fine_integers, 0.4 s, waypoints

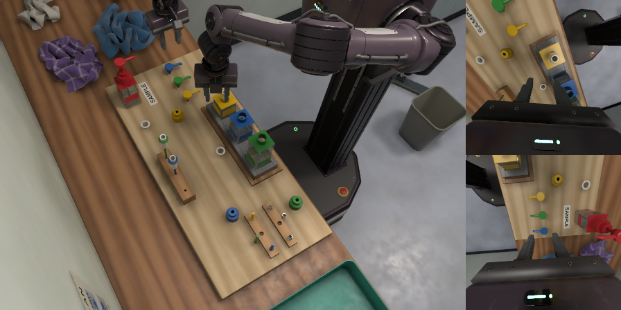R 454 -286 223, 0 0 -100, 100 1 0, 37. L 420 -66 193, -4 -1 -100, -87 50 3, 42. Base. Camera 770 558 1168, -26 -40 -88, -86 50 3
45426,-28580,22298,22130,22282,63,3663,42039,-6613,19312,15617,-26871,-197,4166,0,0,0

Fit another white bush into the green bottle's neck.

45418,-28587,22308,22131,22280,72,3663,44406,-2906,16084,9118,-29446,-172,4166,-6,8,-4
